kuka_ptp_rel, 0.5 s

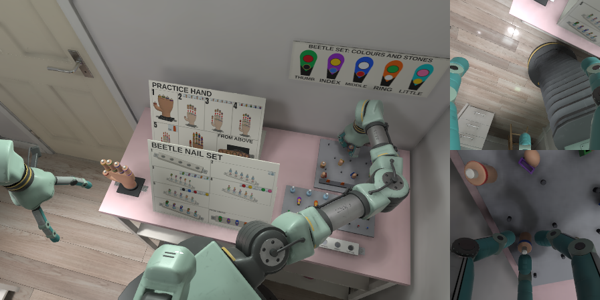R joints 125 112 -126 68 -129 95 36, 162 -774 34, 3 -4 -100, 23 97 -3, 29, tips 0 -23 146, 19 11 146, -20 11 147. L joints 121 26 -90 96 -104 125 -61, 442 99 397, 0 0 -100, 0 -100 0, 142, tips 0 82 147, 71 -41 147, -71 -41 147. Torso joints 370. Base. Camera -84 -89 1149, 43 -25 -87, -63 -77 -8

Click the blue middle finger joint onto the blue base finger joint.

R: GRIP(12.8)
R: SET_thumb({thumb_x 0.0, thumb_y 6.5, thumb_z 0.0})
R: SET_index({index_x -6.3, index_y -3.0, index_z 0.1})
R: SET_middle({middle_x 6.1, middle_y -4.0, middle_z 0.1})
